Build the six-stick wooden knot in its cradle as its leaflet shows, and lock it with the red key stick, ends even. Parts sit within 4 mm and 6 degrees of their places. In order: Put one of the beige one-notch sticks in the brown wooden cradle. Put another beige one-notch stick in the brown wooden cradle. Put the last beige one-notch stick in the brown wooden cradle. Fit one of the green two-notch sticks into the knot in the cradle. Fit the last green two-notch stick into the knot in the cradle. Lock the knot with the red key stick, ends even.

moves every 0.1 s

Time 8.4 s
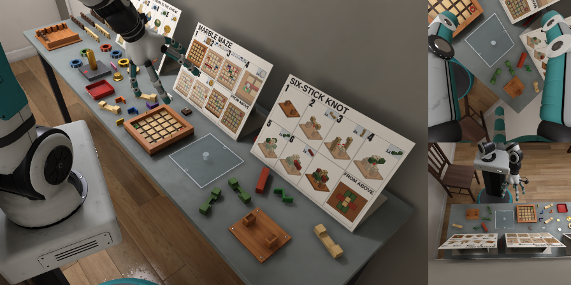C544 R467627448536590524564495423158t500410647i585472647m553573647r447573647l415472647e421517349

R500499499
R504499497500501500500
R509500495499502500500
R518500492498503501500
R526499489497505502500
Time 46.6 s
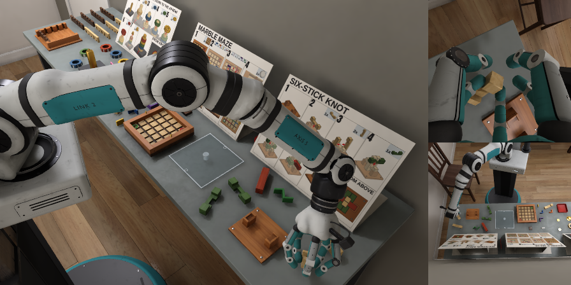C544 R556697347482585450419517557042t500470646i528491646m517524646r484524646l472489646e485583377

R493515485
R494516489
R495515492
R496513494
R497511496
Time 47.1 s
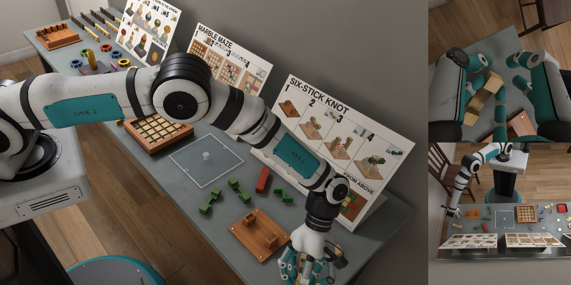C544 R553706341482585450419517557042t500470646i528491646m517524646r484524646l472489646e486588374

R498507498
R499503499
R499501499
hold
hold
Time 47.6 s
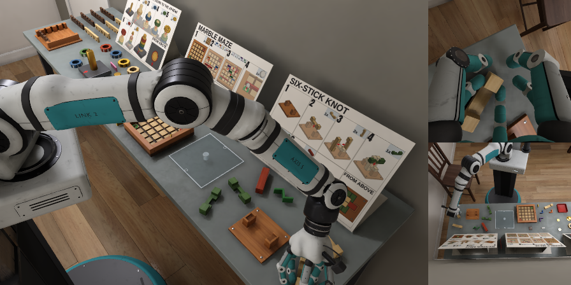C544 R553708340482585450419517557042t500470646i528491646m517524646r484524646l472489646e486589373

hold
Rt500499501i501500500r499499500l500502500
Rt500495500i505498500m503504500r496503500l495500500
Rt500490501i510497501m506508501r493508501l491499501
Rt500490501i511497501m507510501r492509501l490498501
Rl493498500
Rt500497500m503504500
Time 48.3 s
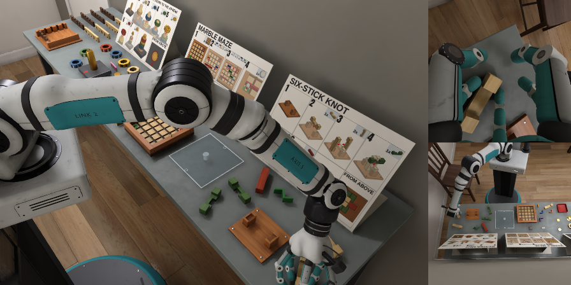C544 R553708340482585450419517557064t500459647i538488647m523532647r477532647l462488647e486589373

Ri502499500r499501500
hold
R499498500
R499495500
R499490500
R499484500
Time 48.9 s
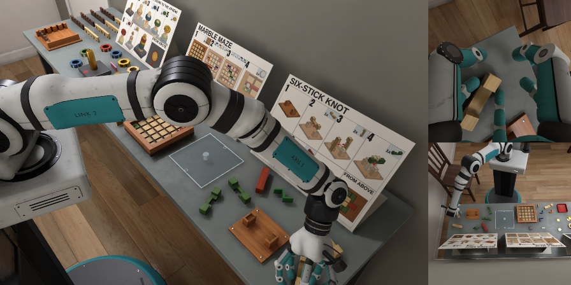C544 R553706340482585450419517557067t500458647i540487647m524534646r476533647l461487646e486588373

R499477500
R499472500
R499474500
R499481500
R499489500
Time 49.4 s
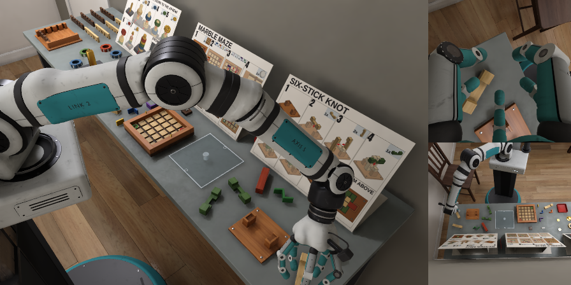C544 R553694340483585450419517557067t500458647i540487647m524534646r476533647l461487646e483579373

R499494500
hold
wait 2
Rt500498501i504499501m501502501r499502500l496499501
Rt500486504i516495503m508511504r492512503l482494503
Rt500471504i541487501m518525504r482525503l455486500
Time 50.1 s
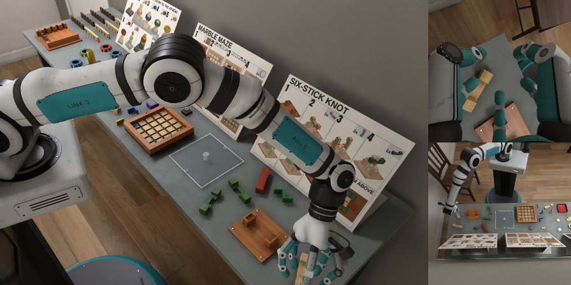C544 R553693340482585450419517557074t500455648i544486648m526537648r474536648l456486648e483578373

Rt500459500i561480487m524532500r478530501l443482491
Rt500469497i555482480m520528497r479529497l452484485
Rt500479496m513517496
Rt500490497m506508497l487496491
Ri506498495l489497491
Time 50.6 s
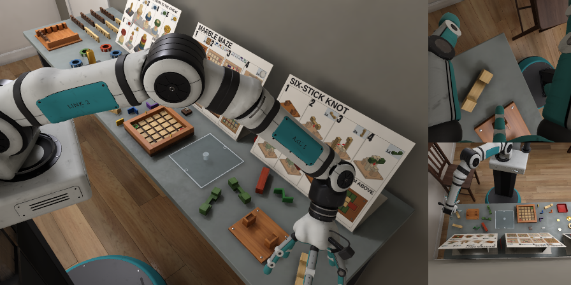C544 R553693340482585450419517557158t500411647i609465632m552572648r448572647l396466636e483578373

Rt500499499i503499497
R499499500501502499500t500505500i502499498m498498500r502497500l494498495
R500499501502505497500t500509500m496494500r504494499
R501499502502509495500t500511500m494492500r505492499
R501499503503513492500t500511500m494492499r506492499
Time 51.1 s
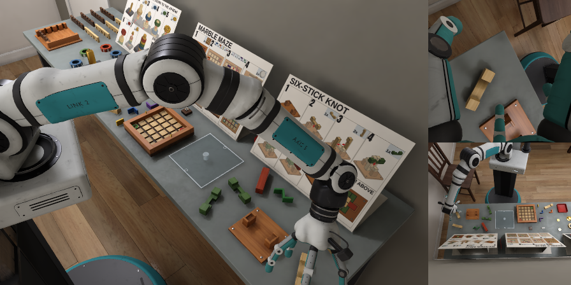C544 R554693340482586453425519563148t500418647i612463629m549567647r452567647l387463629e483578373

R502500504504518489500t500508500m494492500r506492500
R503499504505524487500t500506500m494492500r506492500
R504499505506527486500t500505500m497496500r503496500
R505499506507528486500t500505500m498497500r503496500
R504499506507529488500t500505500m498497500r502497500
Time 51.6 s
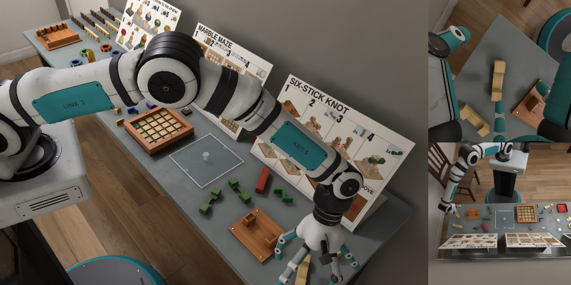C544 R556694344486594469466524591126t500429647i612463629m542558647r458557647l387463629e482575369

R504499505507529489500t500498500i500500501l501500501
R504500506507529489500t500506500i498501502m494491500r506491500l504501503
R504500506507529490500t500499500i500500501m499499500r501499500l501500500
R504500506507530491500t500501500r501500500l499500499
R503500506507530492500t500500499r498503500
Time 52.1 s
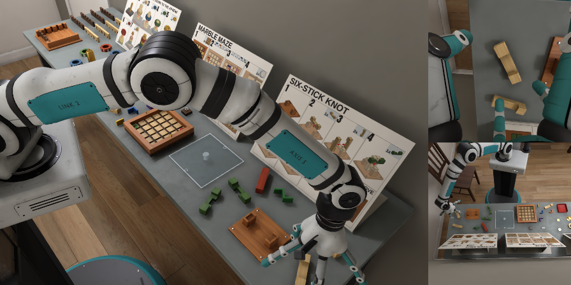C544 R559694347493599488525513596116t500432647i612463630m539553647r462553647l389464630e481573365

R503501506507527493500t500501500
R503500505506523495500t500501500
R502500503505518496500
R501500502503512497500
R500499501502506499500
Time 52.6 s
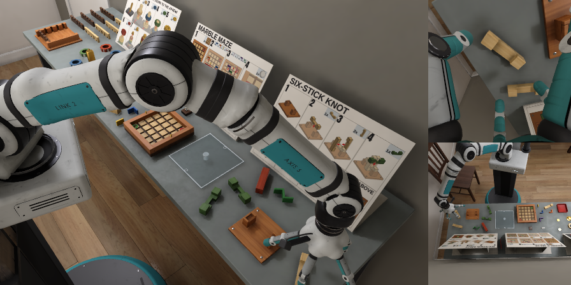C544 R561695350500600499561501579118t500433647i612463629m539554647r461554647l387463629e480572363

R500499501501502500500
R499499500
hold
hold
R499503500
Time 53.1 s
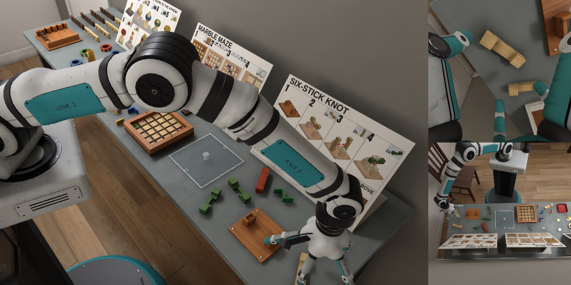C544 R561695350500600500562500578118t500433647i612463629m539554647r461554647l387463629e480572363

R499509500
R499516500
R499520500
R499520500
R499518500
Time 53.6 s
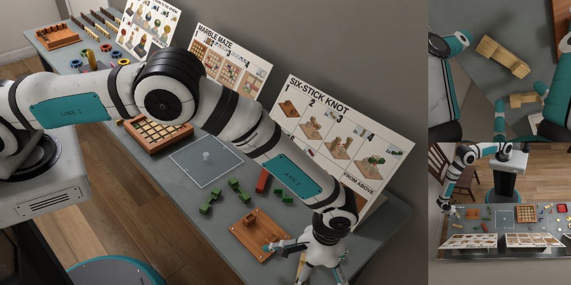C544 R561705350499600500562500578118t500433647i612463629m539554647r461554647l387463629e482578362

R499514500
R499512500
R499509501
R499505501
R499501500
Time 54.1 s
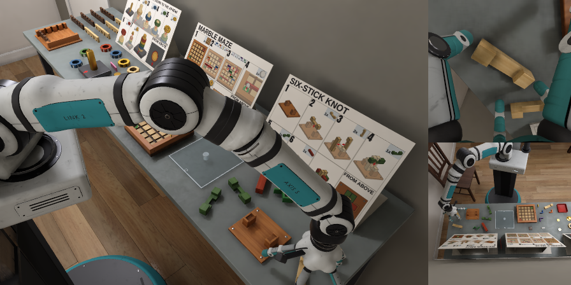C544 R561711350500600500562500578118t500433647i612463629m539554647r461554647l387463629e484583362

hold
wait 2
Rt500504500m498498500r502497500
Rt500507500m496495500r504495500
Rt500510500m495492500r506492500
Rt500509500m494491500r506491500
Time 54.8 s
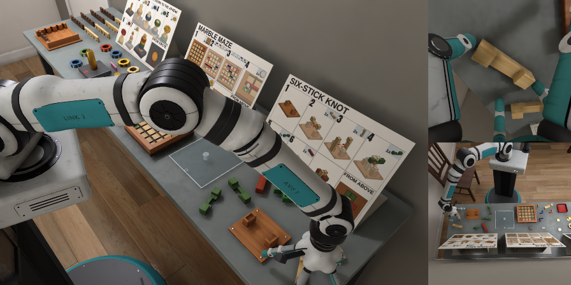C544 R561711350500600500562500578106t500439647i612463629m536550647r464550647l387463629e484583362

Rt500507500m494492500r503496500
Rt500505500m497496500r503496500
Rt500501500m500499500r501499500l501500501
Rt500505499i496501503m499496499r503496499l504501504
Rt500506499i494502505m498494499r503496499l506502505
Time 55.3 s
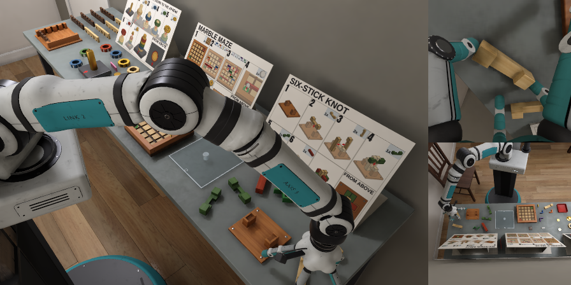C544 R561711350500600500562500578096t500444647i612464630m534547647r469543647l388464630e484583362

Rt500507499i494502505m496492499r503495499l506502505
Rt500507499i494502505m495491499r503496500l506502505
Rt500507499i494502505l506502505
Ri494502504l506502505
Ri494502504l506502504
